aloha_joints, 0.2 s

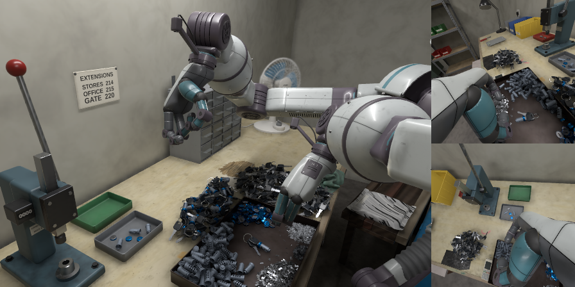R joints 115 41 -50 100 84 -99 120, 782 -102 1071, -4 78 -63, 51 -52 -68, 24, tips 24 27 134, 25 89 135, 9 54 93. L joints 138 21 -101 132 67 -105 159, 571 -46 873, 16 -20 -97, -71 -71 3, 18, tips 24 -32 133, 26 -85 135, 9 -55 92. Torso joints 283. Camera 882 465 1290, -25 -89 -38, -97 26 3
[2.407, 0.370, -1.764, 2.306, 1.169, -1.827, 2.777, 0.15, 0.024, -0.032, 0.133, 0.026, -0.085, 0.135, 0.009, -0.055, 0.092, 2.001, 0.715, -0.866, 1.753, 1.462, -1.735, 2.094, 0.20, 0.024, 0.027, 0.134, 0.025, 0.089, 0.135, 0.009, 0.054, 0.093, 0.283]

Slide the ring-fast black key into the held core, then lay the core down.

done
